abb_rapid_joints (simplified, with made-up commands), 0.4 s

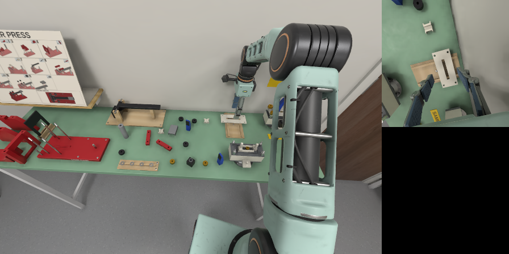R joints -9 47 2 75 -2 58 88, 620 108 78, -1 0 -100, 97 23 -1, 68. Torso joints 371. Base. Camera -6 157 653, 61 18 -77, 29 -96 0
MoveAbsJ [-9.2,47.2,1.9,75.0,-1.7,58.4,88.1], v10, fine, tool0;
g_MoveTo 68.2;
Set_torso [371.1];
Set_base [0.0,0.0,0.0];

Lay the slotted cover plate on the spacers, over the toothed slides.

MoveAbsJ [-9.2,47.8,1.9,75.2,-1.7,57.3,88.1], v20, fine, tool0;
